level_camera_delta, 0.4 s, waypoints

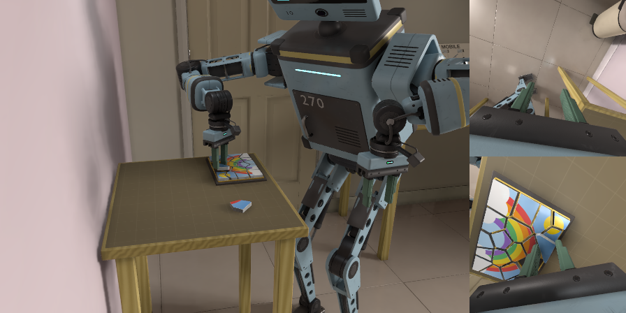R -52 493 1244, 0 100 0, -60 0 -80, 31. L 347 448 881, 0 100 0, -95 0 -30, 52. Base. Camera 542, 0 35 94, 100 1 0

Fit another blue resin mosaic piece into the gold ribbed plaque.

R495503509500508500495 L500500500 B500500500
